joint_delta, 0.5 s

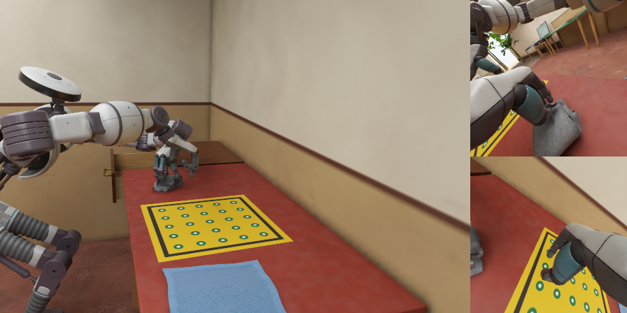R joints -4 114 54 120 82 -60 47, 721 -292 927, 0 0 -100, 99 15 0, 17, tips 21 31 153, 23 84 155, 8 54 93. L joints 113 28 -65 103 114 -72 -46, 632 -111 854, -10 -23 -97, 42 88 -25, 15, tips 22 -41 152, 30 -76 154, 6 -78 154. Torso joints 208. Base. Camera 655 -1689 1379, 18 95 -26, 98 -18 4

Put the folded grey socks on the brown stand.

R500500500500500500500499t500500499i500500500m500500500 L501493499502495504508522t499515501i500492501m500493501
